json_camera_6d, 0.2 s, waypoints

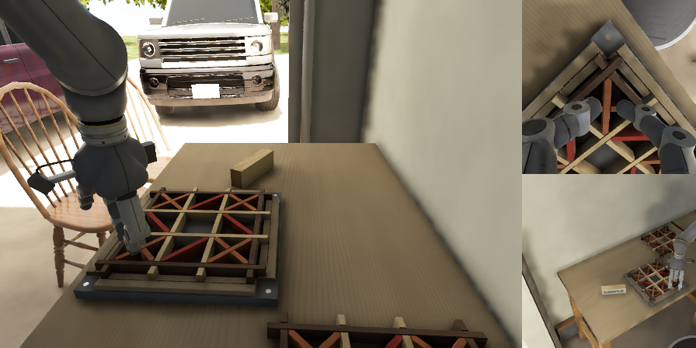R -221 101 535, -3 86 50, -65 -40 65, 17, tips 0 -21 176, 30 120 161, 0 19 178, -30 121 160. Base. Camera 396, -3 -90 -44
{"arm": {"position": [-0.221, 0.101, 0.535], "rotation": [-0.760, 0.303, -0.576, -0.649, -0.400, 0.646], "gripper": 0.017, "thumb": [0.000, -0.021, 0.176], "index": [0.030, 0.120, 0.161], "middle": [0.000, 0.019, 0.178], "ring": [-0.030, 0.121, 0.160]}, "base": [0.000, 0.000, 0.000]}

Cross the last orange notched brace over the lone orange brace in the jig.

{"arm": {"position": [-0.221, 0.076, 0.523], "rotation": [-0.760, 0.303, -0.576, -0.649, -0.401, 0.646], "gripper": 0.040, "thumb": [0.000, -0.032, 0.176], "index": [0.030, 0.123, 0.158], "middle": [0.000, 0.031, 0.178], "ring": [-0.030, 0.124, 0.157]}, "base": [-0.001, 0.000, -0.001]}
